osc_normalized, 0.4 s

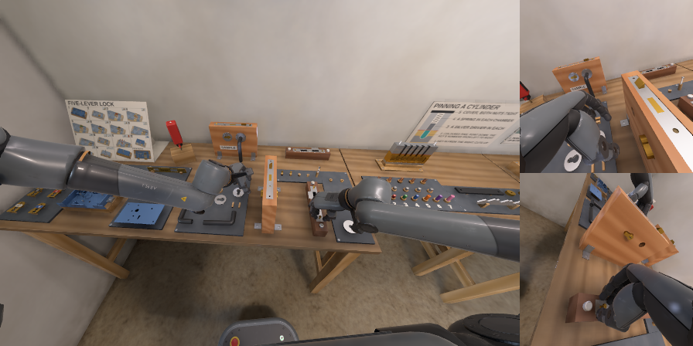R 444 -249 57, 6 -13 -99, 61 79 -7, 15, tips 17 30 123, 25 61 125, 6 62 125, -13 40 64. L 554 9 130, 4 -39 -92, -100 -6 -2, 25, tips 16 -18 123, 26 -75 125, 6 -44 74, -13 -40 67. Base. Camera 131 -6 613, 70 -5 -71, -7 -100 0

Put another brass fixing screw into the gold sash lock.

[0.001, 0.005, 0.088, 0.000, 0.000, 0.000, 0.69, 0.000, 0.000, 0.000, 0.000, 0.000, 0.000, 0.000, 0.000, 0.000, 0.000, -0.002, 0.007, 0.000, 0.000, 0.000, 0.000, 0.000, 0.000, 0.47, 0.000, 0.000, 0.000, 0.000, 0.000, 0.000, 0.000, 0.000, 0.000, 0.000, 0.000, 0.000, 0.000, 0.000, 0.000]
